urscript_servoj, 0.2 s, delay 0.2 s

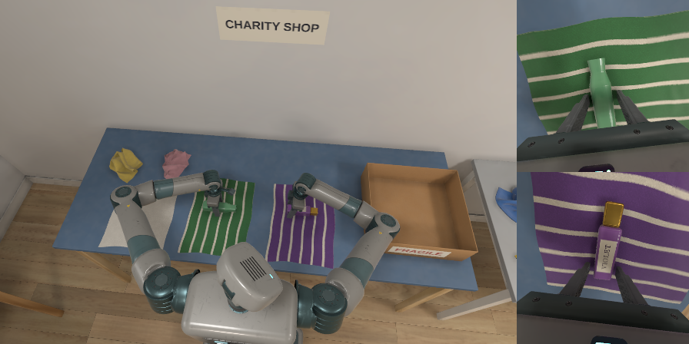R joints 65 38 -78 105 75 -82 -26, 573 -135 844, -1 19 -98, -100 -1 1, 62. L joints 73 43 -91 109 -105 83 -22, 550 210 840, -1 0 -100, -100 0 1, 66. Torso joints 732. Base. Camera -100 -79 2245, 53 7 -85, 11 -99 -2
servoj([1.1367, 0.6552, -1.3588, 1.8257, 1.3111, -1.4263, -0.4557]) # right
rq_move(132) # right
servoj([1.2814, 0.7441, -1.5815, 1.9110, -1.8405, 1.4534, -0.3864]) # left
rq_move(124) # left
set_torso([0.732])
set_base([0.000, 0.000, 0.0000])

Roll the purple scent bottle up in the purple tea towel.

servoj([1.2044, 0.6370, -1.3582, 1.8534, 1.3358, -1.5249, -0.4043]) # right
servoj([1.3317, 0.7558, -1.5531, 1.9524, -1.7962, 1.5041, -0.3592]) # left
set_base([0.000, 0.000, -0.0005])
